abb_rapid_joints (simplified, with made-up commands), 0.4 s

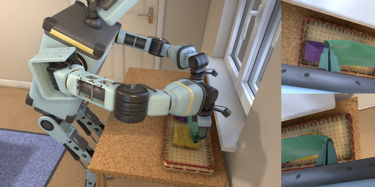R joints 123 35 -108 80 -84 70 -137, 616 -229 909, 13 5 -99, 1 -100 -5, 2. L joints 101 6 -69 65 63 -94 54, 615 21 909, 13 -5 -99, 1 -100 5, 3. Torso joints 416. Base. Camera 435 -918 1561, -10 82 -57, 99 14 2
T_ROB_R: MoveAbsJ [123.4,35.2,-108.4,79.5,-84.0,70.2,-137.1], v10, fine, tool0;
T_ROB_R: g_MoveTo 1.8;
T_ROB_L: MoveAbsJ [100.6,6.1,-69.0,64.6,63.4,-93.6,54.1], v10, fine, tool0;
T_ROB_L: g_MoveTo 2.9;
Set_torso [415.7];
Set_base [0.0,0.0,0.0];

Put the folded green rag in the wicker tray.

T_ROB_R: MoveAbsJ [119.8,35.1,-108.5,77.1,-85.2,67.1,-138.7], v100, fine, tool0;
T_ROB_R: g_MoveTo 0.0;
T_ROB_L: MoveAbsJ [98.3,4.3,-69.6,60.3,61.7,-89.5,51.6], v100, fine, tool0;
T_ROB_L: g_MoveTo 5.4;
